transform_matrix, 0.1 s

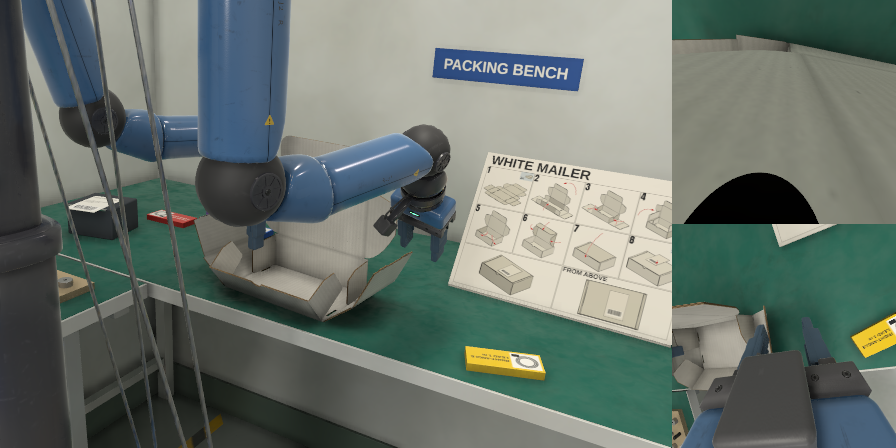R 488 -246 155, 53 17 -83, 1 -98 -19, 50. L 475 115 73, 1 0 -100, -1 -100 0, 0. Base. Camera -429 -645 502, 81 51 -31, 55 -83 6
right matrix: 0.850 0.010 0.526 0.488 -0.093 -0.981 0.170 -0.246 0.518 -0.193 -0.833 0.155; gripper: 0.050
left matrix: 1.000 -0.013 0.011 0.475 -0.013 -1.000 0.003 0.115 0.011 -0.003 -1.000 0.073; gripper: 0.000
base: 0.000 0.000 0.000

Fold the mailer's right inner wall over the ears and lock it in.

right matrix: 0.853 0.009 0.521 0.490 -0.119 -0.970 0.212 -0.263 0.508 -0.243 -0.827 0.113
left matrix: 1.000 -0.013 -0.003 0.474 -0.013 -1.000 0.002 0.116 -0.003 -0.002 -1.000 0.065; gripper: 0.001
